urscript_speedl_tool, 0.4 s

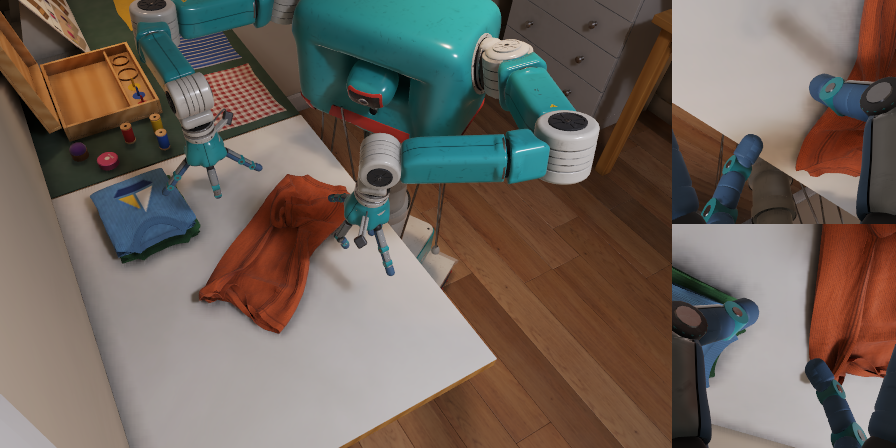R -246 843 827, 6 100 -4, 33 -6 -94, 46, tips 0 -29 123, 95 0 109, 0 30 123, -97 0 108. L 48 846 690, -12 99 7, -82 -6 -56, 46, tips 0 30 123, 96 0 108, 0 -30 123, -96 0 108. Base. Camera 982, 0 76 65, 100 0 0

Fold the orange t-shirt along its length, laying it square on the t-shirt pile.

speedl(in_tool([-0.011, 0.034, 0.013, 0.01, -0.05, -0.21]), a=5) # right
rq_move(162) # right
set_thumb([0.000, 0.000, 0.000]) # right
set_index([0.000, 0.000, 0.000]) # right
set_middle([0.000, 0.000, 0.000]) # right
set_ring([0.000, 0.000, 0.000]) # right
speedl(in_tool([-0.056, 0.005, 0.017, 0.02, 0.02, 0.20]), a=5) # left
rq_move(165) # left
set_thumb([0.000, -0.002, 0.000]) # left
set_index([0.000, 0.000, 0.000]) # left
set_middle([0.000, 0.000, 0.000]) # left
set_ring([0.000, 0.000, 0.000]) # left
set_base([0.000, 0.000, 0.000])
